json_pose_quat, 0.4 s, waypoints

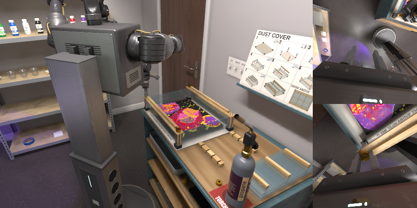R 455 14 972, 0 0 -100, -87 -50 0, 25. L 451 301 1304, 0 0 -100, -60 -80 0, 50. Base. Camera -634 -643 1588, 77 41 -48, 45 -89 -3
{"right": {"position": [0.455, 0.014, 0.972], "rotation": [0.000, -0.866, 0.499, 0.000], "gripper": 0.025}, "left": {"position": [0.451, 0.301, 1.304], "rotation": [0.000, -0.949, 0.315, 0.000], "gripper": 0.050}, "base": [0.000, 0.000, 0.000]}

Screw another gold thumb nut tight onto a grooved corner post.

{"right": {"position": [0.454, 0.014, 0.971], "rotation": [0.000, -0.555, 0.832, -0.001], "gripper": 0.016}, "left": {"position": [0.450, 0.301, 1.304], "rotation": [-0.001, -0.949, 0.316, -0.004]}}
